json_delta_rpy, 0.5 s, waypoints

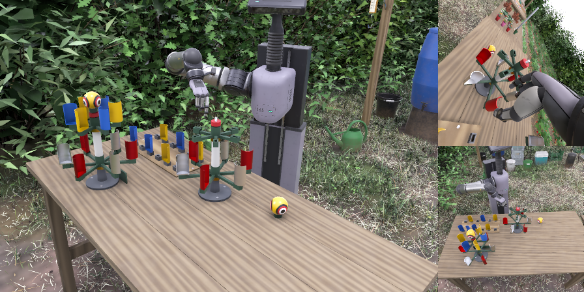R 435 -143 263, 1 0 -100, 72 69 1, 35, tips 13 6 104, 13 72 105, 6 36 62, -8 33 55. Base. Camera 1550 430 686, -83 -38 -41, -42 91 2

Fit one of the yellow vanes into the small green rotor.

{"arm": {"position": {"x": -81.3, "y": -60.9, "z": -141.0}, "rotation": {"roll": 0.2, "pitch": 0.5, "yaw": 23.1}, "thumb": {"thumb_x": 0.2, "thumb_y": -0.2, "thumb_z": 0.0}, "index": {"index_x": 0.0, "index_y": 0.2, "index_z": 0.0}, "middle": {"middle_x": 0.0, "middle_y": 0.0, "middle_z": 0.1}, "ring": {"ring_x": 0.0, "ring_y": 0.0, "ring_z": 0.1}}, "base": {"forward": 0.0, "left": 0.1, "turn_left": 0.0}}
